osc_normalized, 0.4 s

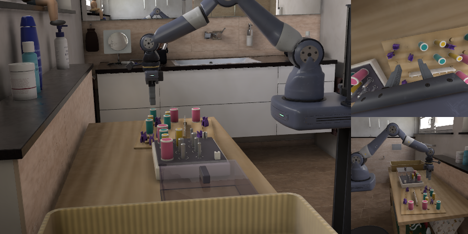R 634 -96 940, 0 0 -100, 0 -100 0, 46. Base. Camera 703 1532 1256, -9 -97 -23, -99 10 -3

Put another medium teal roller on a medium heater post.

[0.081, -0.334, -0.265, 0.000, 0.000, 0.000, 0.16, 0.000, 0.000, 0.000]
